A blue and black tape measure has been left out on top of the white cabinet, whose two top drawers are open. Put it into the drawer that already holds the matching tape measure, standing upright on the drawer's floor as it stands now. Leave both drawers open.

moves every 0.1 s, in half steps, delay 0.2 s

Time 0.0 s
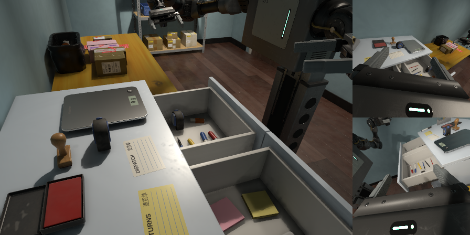C535 R496564500530527409405513473110e520566606 L561539354406517528529504596110e662576343

hold
L485506505
L457516512
L429526518
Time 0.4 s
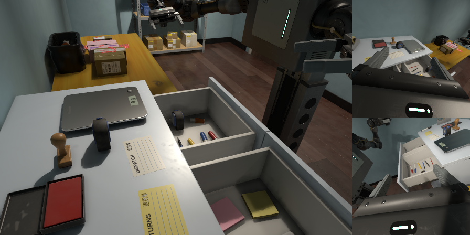C535 R496564500530527409405513473110e520566606 L560539354406517528529504596110e662576343

L408534524
L398536526500498500500
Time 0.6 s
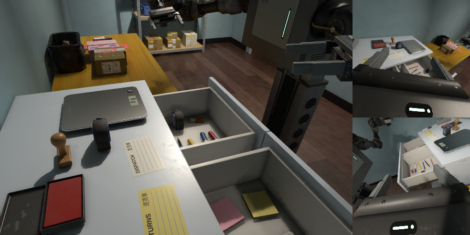C535 R497564500530527409405513473110e520566606 L555541355406517528529504595110e661576342

L400538525500494496500
L416534518501490493497
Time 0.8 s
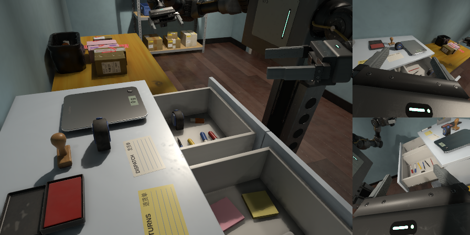C535 R496564500530527409405513473110e520566606 L544545358406518528530504595110e658573340

L441526511502486490500
L461518506501484488500
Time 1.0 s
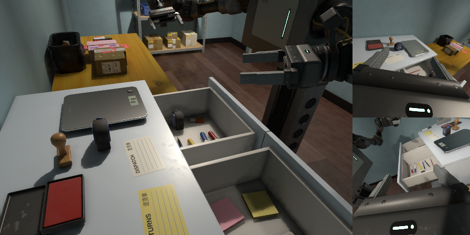C535 R496564500530527409405513473110e520566606 L532549361405520525526503596110e653564336

L470516502501484487500e461462487
L468518501502482484500e432500491
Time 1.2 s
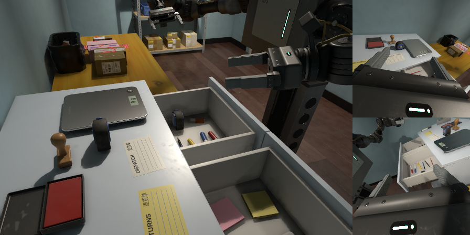C535 R496564500530527409405513473110e520566606 L529551361405523522523501597107e651561335

L461520502503478481500e404528495
L456522504502476479496e385524499
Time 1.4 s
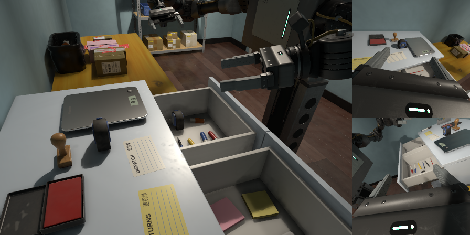C535 R497564500530527409405513473110e520566606 L525553361406530514515500599107e644557333

L452524506501474478500
L450526507499472474500e367484507
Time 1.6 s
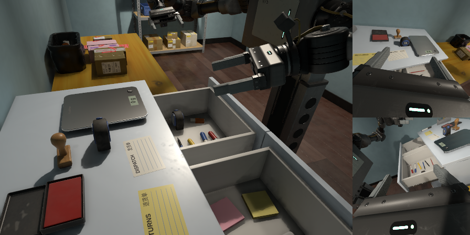C535 R496564500530528409405513473110e520566606 L521555361406534509509498600103e638559332

L448526506501470473500e370458512
L449526508501470473495e382430515
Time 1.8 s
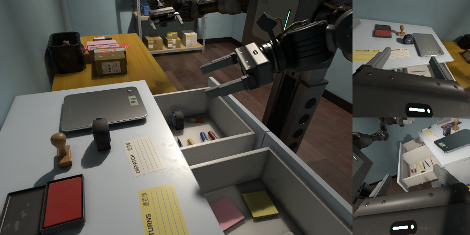C535 R496564500530528409405513473110e520566606 L515559362410544498497497600103e619559333

L450526507501472473500e403406517
Re500500500 L451524504500472476497e418394521
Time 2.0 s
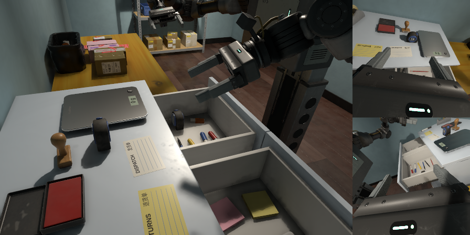C535 R496564500530527409405513473110e520566606 L509562363415552489486497599098e606553334

L448528506501478482500e428418525
L436534509501486487496e431450531
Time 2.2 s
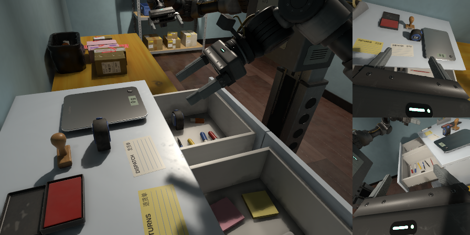C535 R496564500530527409405513473110e520566606 L504564364422560482476499597095e597542336

L417542511501492493500e438468532
L405548512501498497497e440496533
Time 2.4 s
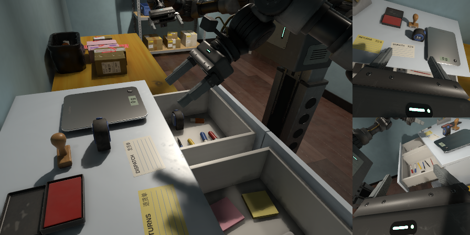C535 R496564500530527409405513473110e520566606 L497567364426563477470500595091e590536340

L399552510500500500500
L403556508
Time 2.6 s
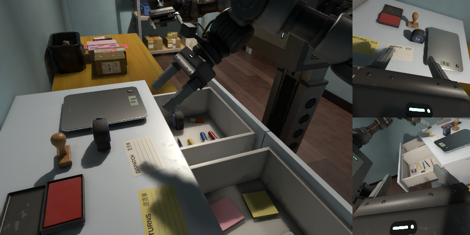C535 R496564500530527409405513473110e520566606 L490571365427564476469500595088e587535341

L418552504
L437544497
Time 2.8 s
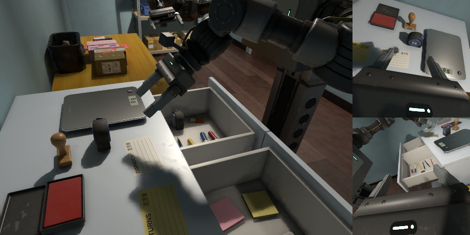C535 R496564500530527409405513473110e520566606 L477578366428565476468500595088e577538347

L465526496
L488512499
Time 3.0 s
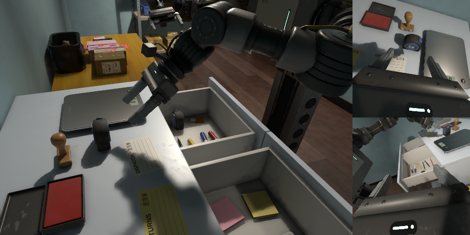C535 R496564500530527409405513473110e520566606 L471581366428565476469500595088e575540349

hold
hold
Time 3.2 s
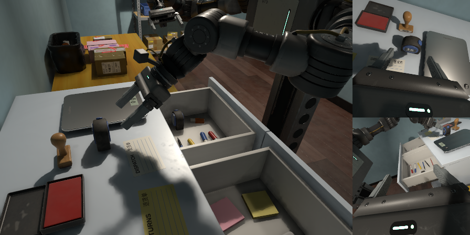C535 R496564500530527409405513473110e520566606 L469584365428565476469500595088e573542351

hold
L480518494
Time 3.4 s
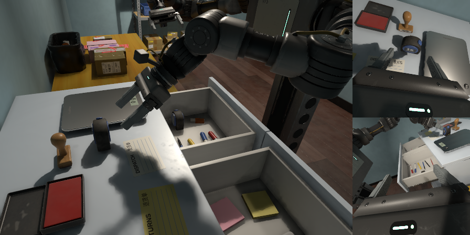C535 R496564500530527409405513473110e520566606 L469583365427564476469500595088e573542351

L462534488
L454544485
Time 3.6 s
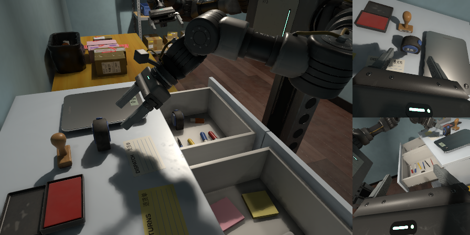C535 R496564500530527409405513473110e520566606 L468584365427564476469500595088e573542350

L456540485
L460534485
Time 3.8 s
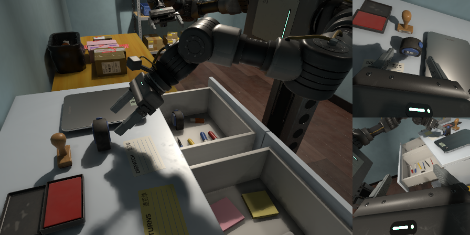C535 R496564500530527409405513473110e520566606 L464588364427564476469500595088e571544352

L466530489
L474524492
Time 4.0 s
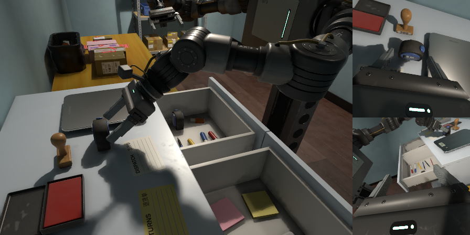C535 R496564500530527409405513473110e520566606 L458593362427564476469500595088e567547356

L482516495
L489508496
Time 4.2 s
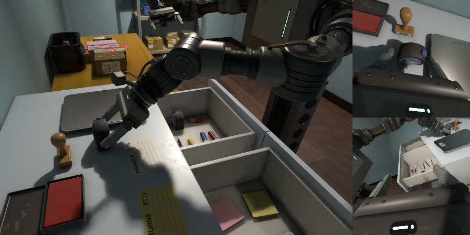C535 R496564500530527409405513473110e520566606 L455596361427564476469500595088e565548358

hold
hold
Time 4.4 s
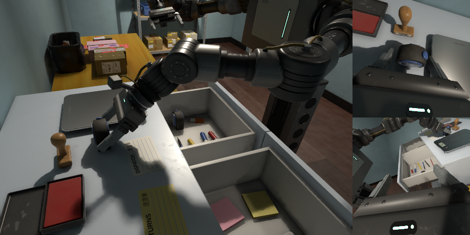C535 R496564500530527409405513473110e520566606 L454597360427564476469500595088e565549358

L503500501500498500469
hold
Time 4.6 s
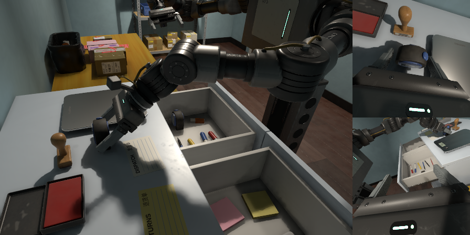C535 R496564500530527409405513473110e520566606 L454597360427564476469500595088e565549358

L500500500
hold
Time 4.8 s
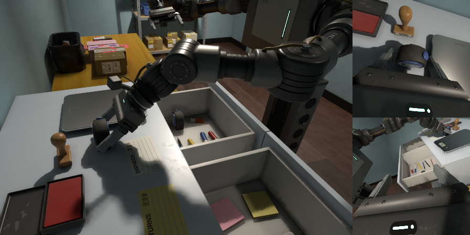C535 R496564500530527409405513473110e520566606 L454597360427564476468500595082e565549358

hold
hold
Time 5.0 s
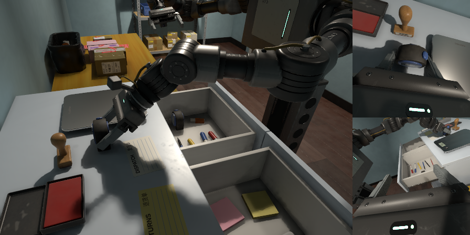C535 R496564500530527409405513473110e520566606 L454597360427564476468500595071e565549358

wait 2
L503478501
L505456502
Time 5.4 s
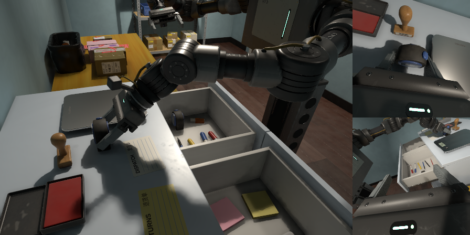C535 R496564500530527409405513473110e520566606 L454597360427564476468500595071e565549359

L508442503
L508444503
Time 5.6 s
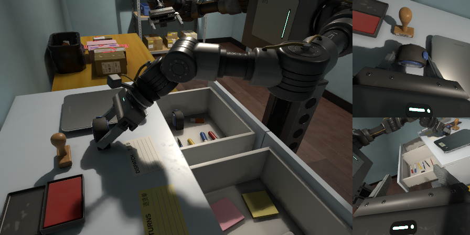C535 R496564500530527409405513473110e520566606 L454594360427564476468500595071e565548358

L505464502
hold
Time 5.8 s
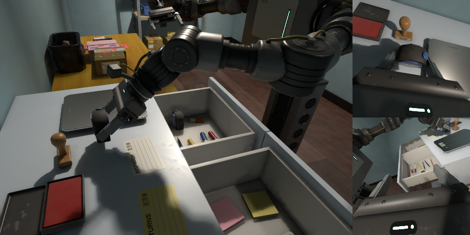C535 R496564500530527409405513473110e520566606 L455587361427564476468500595071e565544358

hold
L500498500
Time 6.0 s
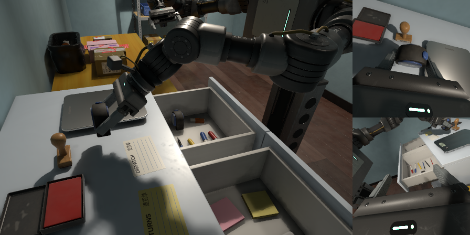C535 R496564500530527409405513473110e520566606 L455586361428564476468500595071e565543358

hold
hold
